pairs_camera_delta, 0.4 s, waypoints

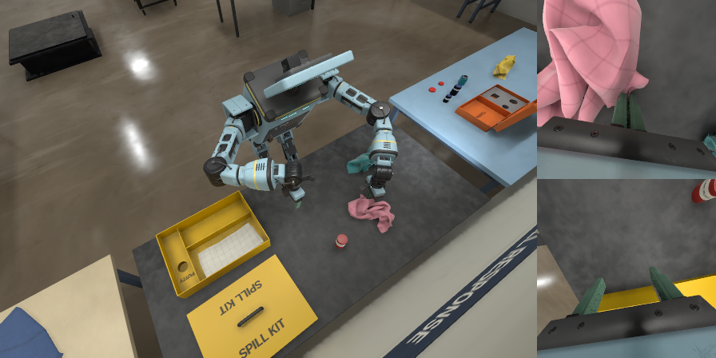R 105 87 1080, 6 52 85, 52 71 -47, 77. L 537 93 1277, 6 58 81, -16 -80 58, 2. Base. Camera 1973, -6 -53 -85

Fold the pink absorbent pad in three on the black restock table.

R: position x=+7 y=+5 z=-3 | L: position x=-46 y=-23 z=-51 rotation rx=-1.9 ry=-7.4 rz=-2.9 grip=+1 | base forward=+0 left=+0 turn_left=+0.0
